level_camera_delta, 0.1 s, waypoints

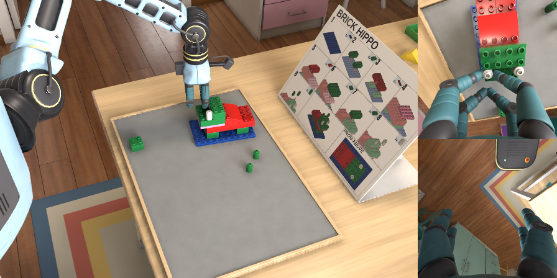R -167 567 40, 0 100 0, 33 0 95, 112, tips 19 -66 131, 19 66 131, -19 66 131, -19 -66 131. L -30 815 974, 0 100 0, 11 0 -99, 9, tips 18 13 130, 19 -12 130, -19 -5 131, -19 5 131. Base. Camera 913, 0 70 72, 100 0 0

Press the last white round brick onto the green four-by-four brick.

R500501499500500500500 L500500500500500500508t500505500i500495500m500495500r500505500 B501500500
